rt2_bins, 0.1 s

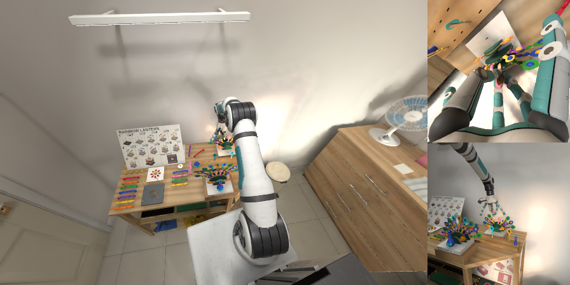R 723 -163 167, 1 -15 -99, 98 -17 3, 2, tips 0 -7 146, 101 -32 139, 7 7 147, -6 7 147, -100 -33 139. Base. Camera 19 160 938, 63 -22 -74, -32 -95 0

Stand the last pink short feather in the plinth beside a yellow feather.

0 129 126 123 128 128 128 255 128 127 129 128 128 128 128 129 129 128 129 129 128 128 128 128 128 128
